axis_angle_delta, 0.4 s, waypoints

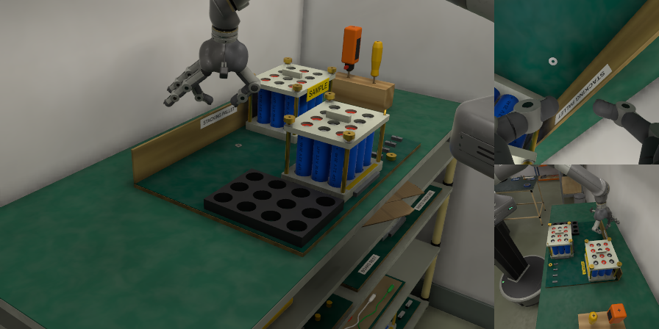R 773 240 123, 21 -6 -98, 50 87 5, 41, tips 0 -34 158, 30 125 157, 0 30 161, -30 124 157. Base. Camera -393 843 623, 77 -45 -45, -50 -87 2

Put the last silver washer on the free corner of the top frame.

position: -2.1 -2.3 -0.1; rotation: -0.02 0.24 0.97 39.6; gripper: 2.5; thumb: 0.0 0.8 -0.1; index: 0.0 0.1 0.0; middle: 0.0 -1.0 0.0; ring: 0.0 0.0 0.0
base: 0.0 0.0 0.0
